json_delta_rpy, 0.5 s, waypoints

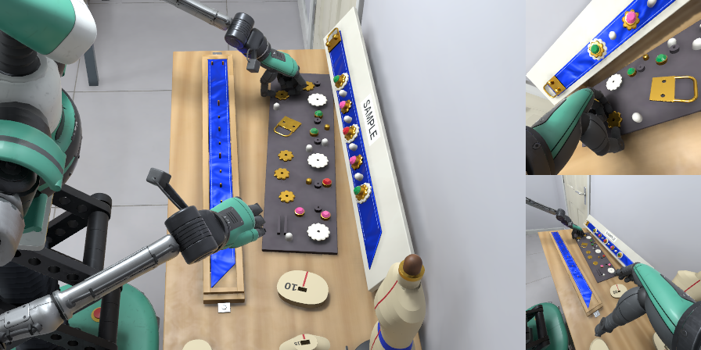R 391 -242 278, -21 37 -91, 80 60 6, 96, tips 15 -12 123, 21 106 124, 4 106 125, -13 107 122, -28 104 102. L 557 421 4, 0 0 -100, -100 -9 0, 17, tips 17 -23 106, 17 -68 108, 6 -44 75, -10 -40 66, -21 -39 60. Base. Camera 394 -1116 1305, 6 70 -71, 100 -6 2

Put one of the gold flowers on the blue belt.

{"right": {"position": {"x": 0.2, "y": 0.1, "z": 0.1}, "thumb": {"thumb_x": 0.0, "thumb_y": 0.1, "thumb_z": 0.0}, "index": {"index_x": 0.0, "index_y": -0.1, "index_z": 0.0}}, "left": {"position": {"x": -2.2, "y": -2.4, "z": 27.9}, "rotation": {"roll": -0.4, "pitch": 0.1, "yaw": 0.0}, "grip": 0.02, "thumb": {"thumb_x": 0.5, "thumb_y": -6.6, "thumb_z": -1.7}, "index": {"index_x": 0.9, "index_y": 6.6, "index_z": -2.1}, "middle": {"middle_x": 0.0, "middle_y": -0.1, "middle_z": -5.2}, "ring": {"ring_x": 0.0, "ring_y": 0.0, "ring_z": -4.4}, "little": {"little_x": 0.7, "little_y": -0.1, "little_z": -4.5}}, "base": {"forward": 0.3, "left": 0.5, "turn_left": 0.0}}
